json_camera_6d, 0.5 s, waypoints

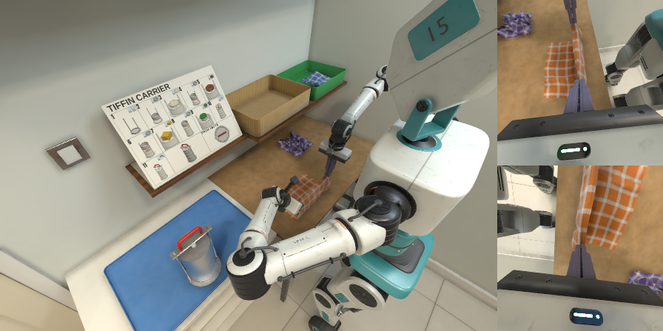R 383 38 1092, 4 72 69, -71 -46 53, 2. L 206 160 967, 49 22 84, 71 46 -54, 2. Base. Camera 900, -5 -73 -69
{"right": {"position": [0.383, 0.038, 1.092], "rotation": [-0.703, 0.514, -0.492, -0.710, -0.463, 0.530], "gripper": 0.002}, "left": {"position": [0.206, 0.160, 0.967], "rotation": [0.506, -0.860, -0.070, 0.708, 0.460, -0.535], "gripper": 0.002}, "base": [0.000, 0.000, 0.000]}

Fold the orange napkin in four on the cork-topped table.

{"right": {"position": [0.358, 0.045, 1.138], "rotation": [-0.703, 0.511, -0.495, -0.710, -0.457, 0.536], "gripper": 0.003}, "left": {"position": [0.180, 0.169, 1.012], "rotation": [0.508, -0.859, -0.063, 0.707, 0.458, -0.538], "gripper": 0.003}, "base": [0.000, 0.000, 0.000]}
